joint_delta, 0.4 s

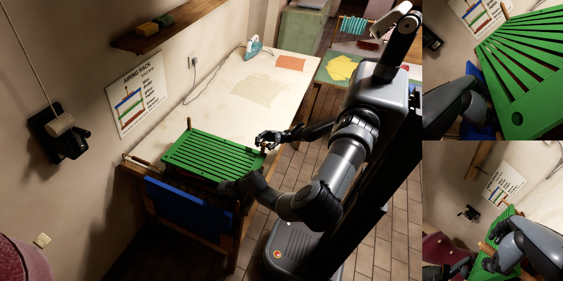R joints -16 34 -51 120 38 8 60, 371 47 1024, 9 100 0, 100 -9 0, 40, tips 17 18 123, 26 75 124, 6 75 125, -13 40 66. L joints 18 91 -74 122 -7 -36 103, 422 325 922, 0 0 -100, -100 -5 0, 10, tips 16 -33 123, 25 -59 125, 6 -59 124, -14 -42 56. Torso joints 812. Base. Camera 169 935 1885, 35 -64 -69, -88 -48 0

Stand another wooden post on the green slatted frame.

R501519502506504509508500t500500500i500500500m500500500r500500500 L504516503517513498494490t504473489i499517493m500513494r500500500 B500500500
